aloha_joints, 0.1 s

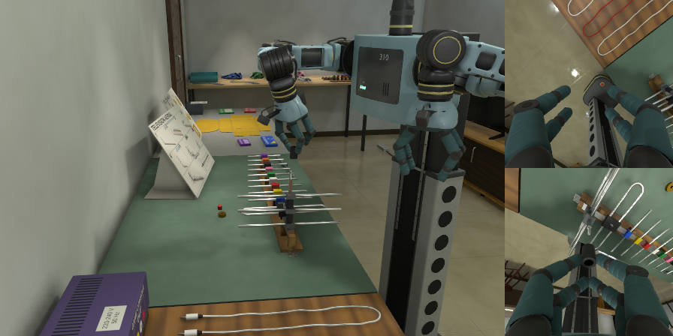R joints 92 -4 -88 67 -72 102 -31, 391 74 286, -33 -8 -94, 24 -97 0, 14, tips 18 -15 130, 19 15 131, -19 5 128, -19 -7 128. L joints 109 107 -93 132 -84 106 -30, 291 410 314, -1 1 -100, 56 -83 -1, 50, tips 19 33 131, 19 -33 131, -19 -33 131, -19 33 131. Torso joints 744. Base. Camera 866 990 579, -33 -88 -33, -93 36 -1
[1.907, 1.865, -1.630, 2.300, -1.466, 1.849, -0.524, 0.45, 0.019, 0.033, 0.131, 0.019, -0.033, 0.131, -0.019, -0.033, 0.131, -0.019, 0.033, 0.131, 1.599, -0.064, -1.541, 1.174, -1.256, 1.787, -0.540, 0.12, 0.018, -0.015, 0.130, 0.019, 0.015, 0.131, -0.019, 0.005, 0.128, -0.019, -0.007, 0.128, 0.744, 0.000, 0.000, 0.000]

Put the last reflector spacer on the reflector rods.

[1.908, 1.873, -1.629, 2.302, -1.467, 1.851, -0.529, 0.45, 0.019, 0.034, 0.131, 0.019, -0.033, 0.131, -0.019, -0.032, 0.131, -0.019, 0.032, 0.131, 1.600, -0.067, -1.541, 1.177, -1.255, 1.787, -0.534, 0.00, 0.018, -0.005, 0.127, 0.019, -0.002, 0.124, -0.019, -0.001, 0.124, -0.019, 0.000, 0.125, 0.744, 0.002, -0.001, 0.000]
